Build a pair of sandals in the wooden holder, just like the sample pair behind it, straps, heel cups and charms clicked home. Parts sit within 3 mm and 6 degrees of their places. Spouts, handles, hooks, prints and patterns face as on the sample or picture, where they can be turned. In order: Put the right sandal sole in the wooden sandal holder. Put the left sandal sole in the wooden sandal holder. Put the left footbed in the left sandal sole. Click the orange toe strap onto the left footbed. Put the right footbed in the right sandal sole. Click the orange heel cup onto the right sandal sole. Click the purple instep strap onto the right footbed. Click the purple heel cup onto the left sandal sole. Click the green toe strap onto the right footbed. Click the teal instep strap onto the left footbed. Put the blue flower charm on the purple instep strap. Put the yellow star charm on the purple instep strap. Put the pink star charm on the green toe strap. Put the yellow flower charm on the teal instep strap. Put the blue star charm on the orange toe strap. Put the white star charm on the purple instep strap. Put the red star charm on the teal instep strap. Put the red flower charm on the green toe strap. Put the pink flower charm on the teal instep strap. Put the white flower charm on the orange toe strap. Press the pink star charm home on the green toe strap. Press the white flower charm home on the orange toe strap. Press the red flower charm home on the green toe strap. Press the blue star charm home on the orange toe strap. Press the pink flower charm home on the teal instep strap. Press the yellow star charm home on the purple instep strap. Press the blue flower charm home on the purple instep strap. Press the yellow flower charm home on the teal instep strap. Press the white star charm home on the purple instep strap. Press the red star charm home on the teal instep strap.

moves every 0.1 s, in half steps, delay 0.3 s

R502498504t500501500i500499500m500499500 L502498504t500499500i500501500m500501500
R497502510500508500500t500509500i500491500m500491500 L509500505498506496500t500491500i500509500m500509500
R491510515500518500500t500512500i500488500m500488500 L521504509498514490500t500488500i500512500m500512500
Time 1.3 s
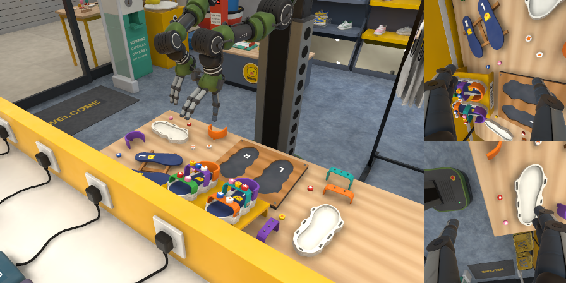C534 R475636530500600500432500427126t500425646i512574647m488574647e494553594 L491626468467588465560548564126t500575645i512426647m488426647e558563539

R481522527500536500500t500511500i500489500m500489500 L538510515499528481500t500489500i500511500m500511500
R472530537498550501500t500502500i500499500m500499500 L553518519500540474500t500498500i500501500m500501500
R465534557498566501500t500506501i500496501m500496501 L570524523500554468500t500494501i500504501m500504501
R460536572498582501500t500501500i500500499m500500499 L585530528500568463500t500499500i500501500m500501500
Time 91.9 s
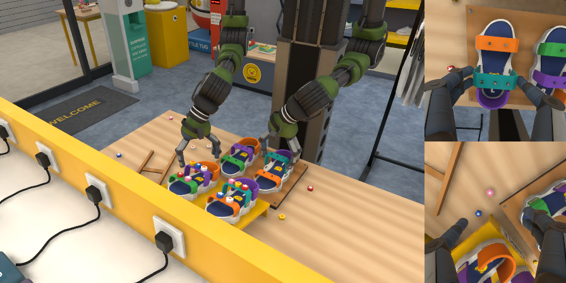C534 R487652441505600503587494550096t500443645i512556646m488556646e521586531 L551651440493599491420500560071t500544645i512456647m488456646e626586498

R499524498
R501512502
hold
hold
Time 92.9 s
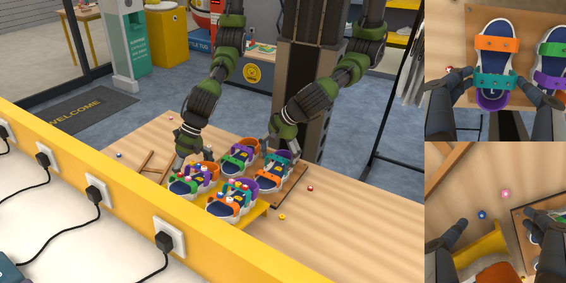C534 R485660438508599507576489565096t500443645i512556646m488556646e518584527 L551651440493599491420499560071t500544645i512456647m488456646e626586498

Re502538506 L501496502e502536499
Re502542506 Le500542500
Re502546506 Le500546500
Re501548504 Le499548498
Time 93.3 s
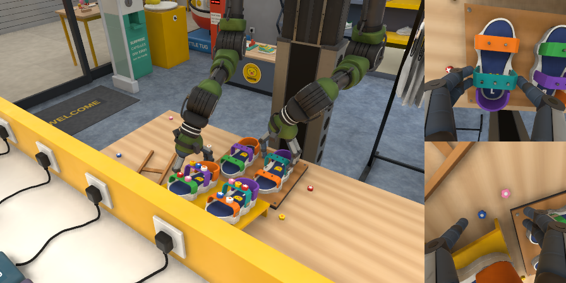C534 R485659438508599507576490565096t500443645i512556646m488556646e519589528 L551651440493599491420499560071t500544645i512456647m488456646e627591499

R502498501e501548502 Le499548498
Re501546502 Le497548497
Re500542500 L501500502e497544497
R501500502e499538498 Le496538495
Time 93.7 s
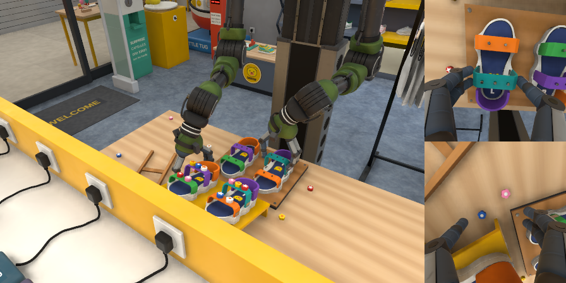C534 R485659438508599507576490565096t500443645i512556646m488556646e519598529 L551651440493599491420499560071t500544645i512456647m488456646e627599499

Re499530498 Le496532495
hold
hold
hold
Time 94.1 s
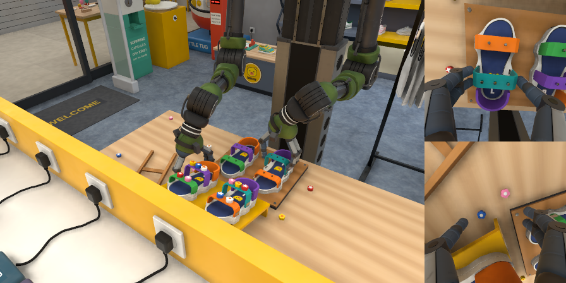C534 R485659438508599507576490565096t500443645i512556646m488556646e519605529 L551651440493599491420499560071t500544645i512456647m488456646e626606498

hold
Rt500501500i500498500m500498500 L501502502
Rt500509500i500490500m500490500 L502506501498498501500
Rt500512500i500487500m500487500 L502510501
Rt500512500i500487500m500487500 L502512501
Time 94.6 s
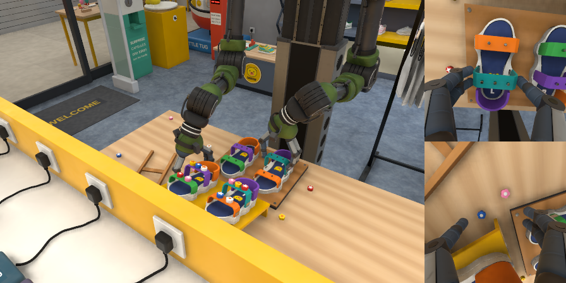C534 R485659438508599507576489565096t500443645i512556646m488556646e519606529 L551651440493599491420499560071t500544645i512456647m488456646e626607498

Rt500512500i500487500m500487500 L502512501
Rt500512500i500488500m500488500 L502510501
Rt500512500i500488500m500488500 L501508502
Rt500512500i500488500m500488500 L501506502
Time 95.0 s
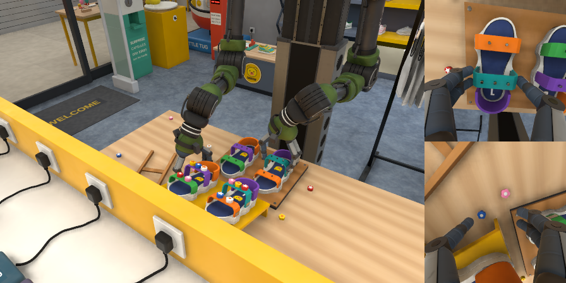C534 R485659438508599507576489565069t500456645i512542646m488542646e519606529 L551653440493599491420500560071t500544645i512456647m488456646e627607499

Rt500512500i500489500m500489500
Rt500504500i500498500m500498500
Rt500502500i500498500m500498500
Rt500502500i500499500m500499500
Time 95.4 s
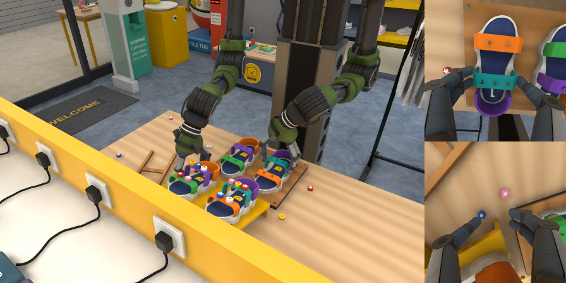C534 R485659438508599507576489565041t500470646i512528646m488528646e519606529 L551654440493599491420500560071t500544645i512456647m488456646e627607499

Rt500503500i500497500m500497500 Lt500485498i500512499m500512499
Rt500503499i500498500m500499500 L501502502t500469493i500525497m500525497
Rt500506498i500496499m500496499 L501506502t500453482i500538491m500538491
Rt500502500i500499500m500499500 L501514502t500449479i500543489m500543489
Rt500504499i500497499m500497499 L502524501t500450478i500544488m500544488
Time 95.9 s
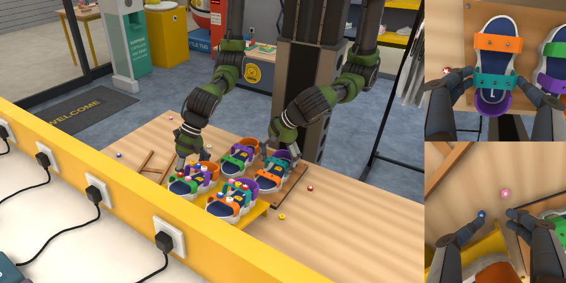C534 R485659438508599507576489565034t500474646i512525646m488525646e519606529 L551654440493599491420500560071t500544645i512456646m488456646e627607499

Rt500498501i500501501m500500501 L502534501t500451479
L504540501t500451479i500544488m500544488
Rt500497501 L504540501i500543489m500543489
L504538501
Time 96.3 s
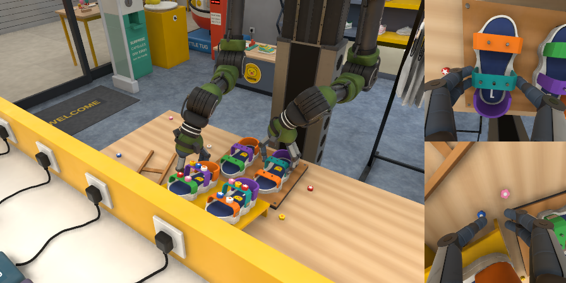C534 R485659439508599507576490565028t500478645i512523646m488523646e519606529 L551655440492599490420500560068t500541644i512456646m488456646e627607499

L504530501
L504522501504500499500
L504514501
L504508501
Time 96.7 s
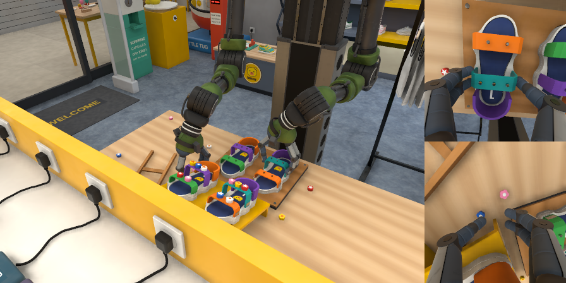C534 R485659439508599507576490565032t500475645i512524647m488524647e519606528 L551656441492599489420501560068t500541643i512456646m488455645e627607499

L504508501
L504508501
hold
hold
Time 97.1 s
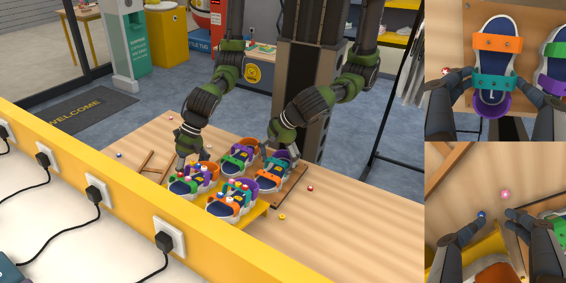C534 R485660439508599507576489565032t500475645i512524647m488524647e519606528 L551655441493599489420501560068t500541643i512456646m488456646e627607499

R501510498498498501500 L504506501t500473494i500523497m500523497
R503522497 Lt500500499i500500501m500500501
R503526497 Lt500501500i500499500m500499500
R502522499 L502504501t500502500i500497500m500497500
R500512500 L502500501t500502501i500496500m500496500
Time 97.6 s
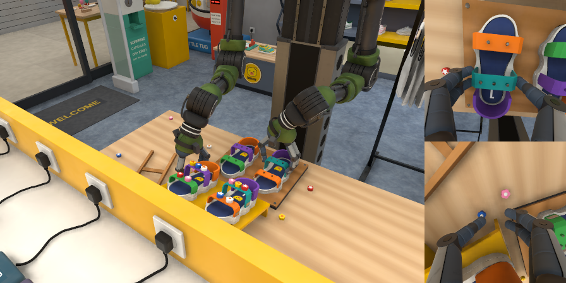C534 R485660438508599507575490565032t500475645i512524647m488524647e519606529 L551655440493599489420501560069t500542643i512456646m488456646e627607499

R501510504 L502496501t500508501i500492500m500492500
R500510506t500498501 L502486501t500511501
R498510509 L502474499500498500500t500509501i500496500m500496500
R494510514t500497502 L504456491500494500500t500504501
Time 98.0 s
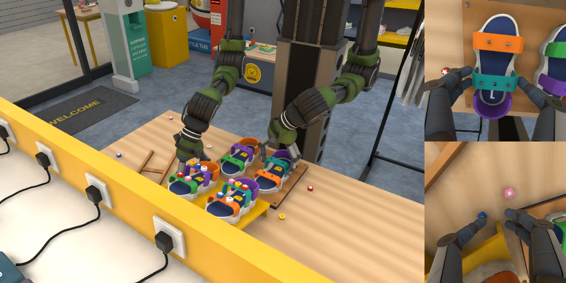C534 R485663437507600506575491565030t500477645i512524647m488524647e519606528 L551656440493599490420500560077t500546643i512452646m488452646e627607499

R489510520 L508444475502490501500t500500501
R484510525t500496502 L516440448504478501500
R481510528t500495502 L523444419506466500500
R479510529t500494502 L523458390508452500500
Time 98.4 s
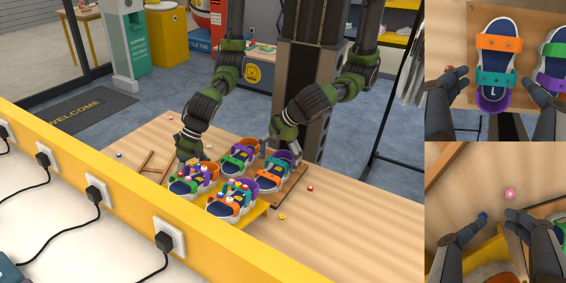C534 R484663438507600505575491566029t500478645i512524647m488524647e519606529 L552650439493599490418500558091t500556645i512447646m488447646e626607498

R481510528 L519474368508444500500
R482510526t500494502 L507492357508438498500
R484510523t500493501 L496504352507436496500
R487510520 L478516355505434496500
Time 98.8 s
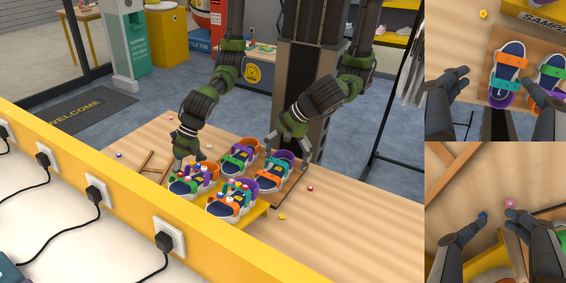C534 R481663442507600505575492566030t500477645i512524647m488524647e519607532 L555641424494600494407497538090t500555645i512447646m488447646e617609490

R490510517 L464526358503436497500
R496510514 L447536365501438498500
R499508511 L436540370501440498500
R500502508 L429544383501444498500
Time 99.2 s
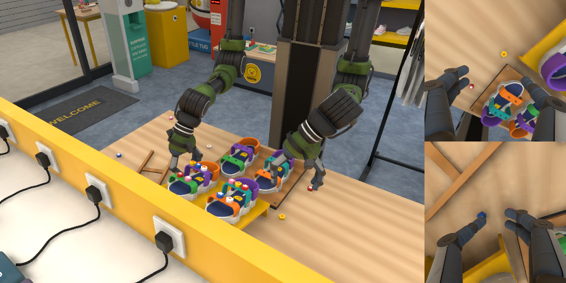C534 R478663445507600505575492566032t500475645i512524647m488524647e519607534 L554642397498600497400498498090t500555645i512447646m488447646e608608472

R500496506 L431546397499450498500
R499488504 L435546417498460501500
R498482501500500500500t500499501 L442540435498468501500
R489486491495502505500t500502500 L454532455498476501500
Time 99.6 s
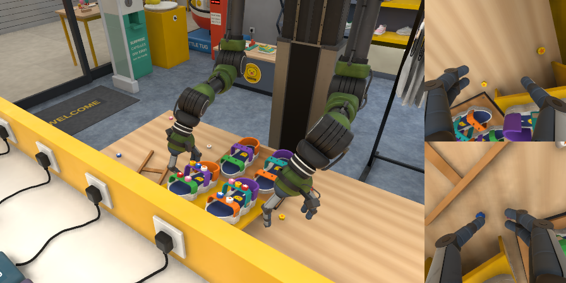C534 R478663445507600506575491566035t500473645i512524647m488524647e519607534 L544650374500600500407500462090t500555645i512447646m488447646e598603455

R482496482490502509500t500504500 L465524471498484501500
R479506479489502512500t500504499 L479516485498490501500
R482510482491502511500
L498502501
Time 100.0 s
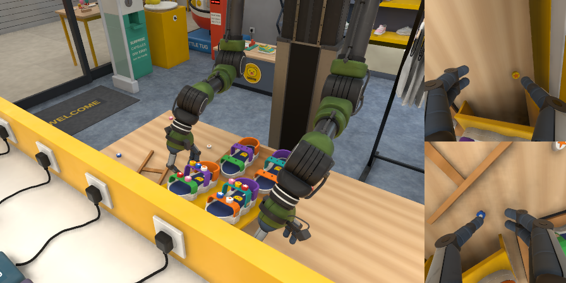C534 R476661444505600505576493565036t500471646i512524647m488524647e519607534 L534657362500600501417501445090t500555645i512447646m488447646e591597446

R497502497
R500500500
hold
hold
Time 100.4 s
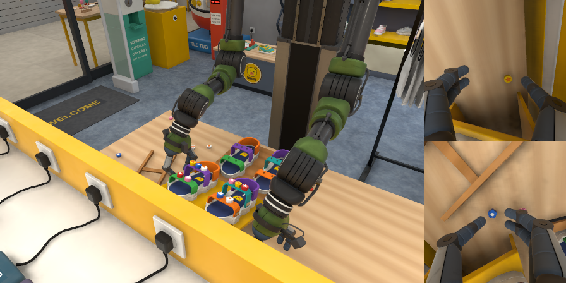C534 R473662441500600500576500565032t500475646i512524647m488524647e519607533 L532659360500600500418500442090t500555645i512447646m488447646e591597445

R496506501t500505500i500494500m500494500 Lt500491500i500509500m500510500
R492512502 Lt500487500i500513500m500513500
R490516501500502500500t500505500i500494500 Lt500487500i500513500m500513500
R490514501t500505500i500494500m500494500 Lt500487500i500512500m500513500
R494512502t500505500i500494500m500494500 Lt500488500i500512500m500512500
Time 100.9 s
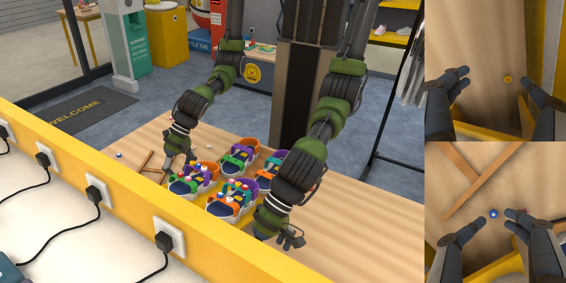C534 R473663441500600500576500565026t500478645i512521647m488520647e519607533 L532659360500600500418500442078t500548645i512453646m488454646e591597445

R498508501500500500500t500505500i500494500m500494500 Lt500488500i500512500m500512500
R501504502t500505500i500494500m500494500 Lt500488500i500512500m500512500
R501502502t500505500i500494500m500494500 L499498502t500498500i500501500m500501500
Rt500501500i500497500m500494500 L488500501t500495499i500504500m500504500
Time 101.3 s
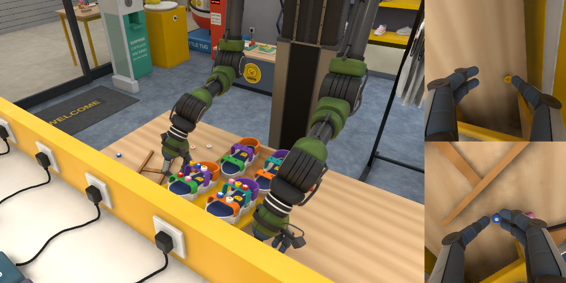C534 R471666441500600500577500564014t500484645i512515647m488514647e518607532 L532659360500600500418500442049t500533645i512467646m488468646e591597445

Rt500503499i500497499m500497499 L475500499t500499500i500501500m500500501
Rt500506497i500495497m500496497 L462504496t500496500i500504500m500503500
R501502502t500510496i500493497m500494497 L457510494
R501492504m500494497 L463516496
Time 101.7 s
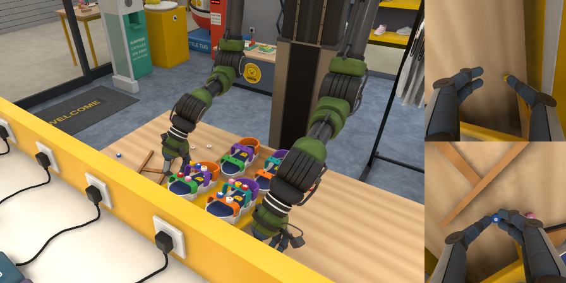C534 R471666441500600500577500564010t500485646i512512648m488511648e518607532 L530659360500600500418500442037t500527645i512473646m488473646e589596444

R505478505 L475516499t500495499i500504499m500505499
R517460508500496500500m500493498 L488512503t500499500i500501500m500501500
R532444512500494500500i500493497 Lt500496499i500503499m500503499
R552432521500490500500 Lt500502501i500499501m500500501
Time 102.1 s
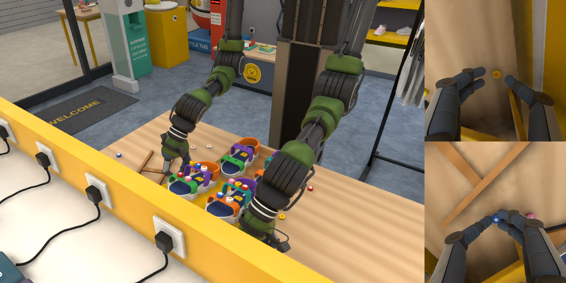C534 R471665441500600500577500564008t500486645i512512647m488511647e518607532 L523662359501600500418501442032t500524645i512475646m488475646e585593441

R570424528500486500500 L501498502
R593422534500480500500 Lm500499501
R611428541500476500500
R628446547501472498500 Lt500501500
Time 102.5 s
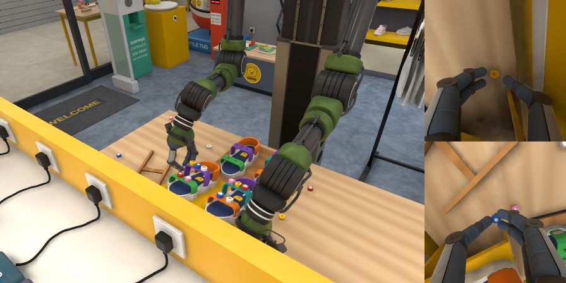C534 R479653444500600500573500568008t500486645i512512647m488511647e521608537 L523662359500600500418500442030t500524645i512476647m488476646e585592441

R634464549501470498500
R633482550501472498500
R623494546500474500500
R605504539500478500500
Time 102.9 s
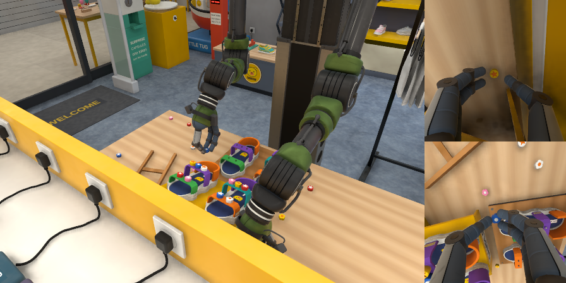C534 R501643451500600500561501579008t500486645i512512646m488511647e525609548 L523662359500600500418500442032t500525646i512475647m488476647e585592441

R583512530501482498500
R554520520501488498500
R528524511
R512520505
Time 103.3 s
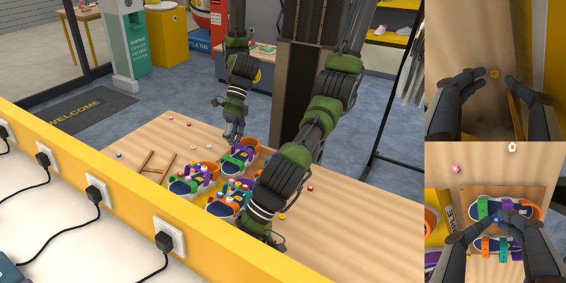C534 R520643458499600500549501587008t500486645i512512646m488511647e525609558 L523662359500600500418500442032t500525646i512475647m488476647e585592440

hold
hold
hold
R501502502499504498500 L501508502t500495500i500505500m500505500
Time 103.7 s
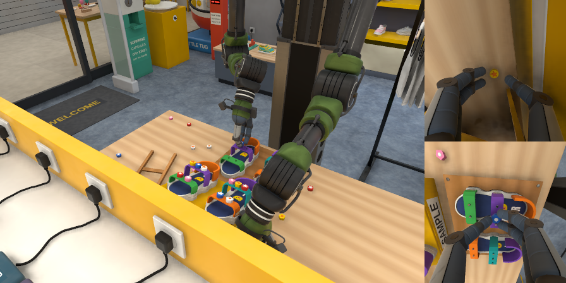C534 R524646460500600500547500588008t500486645i512512646m488511647e525608559 L523662359500600500418500442032t500525646i512475647m488476647e585592440

R502504501499508498500 L502516501i500506500
R502506501 L502520501t500495500m500505500
R502508501 L501516502t500495500i500506500m500506500
R501508502 L501510502t500495500i500506500m500505500
R501506502 Lt500495500i500506500m500505500
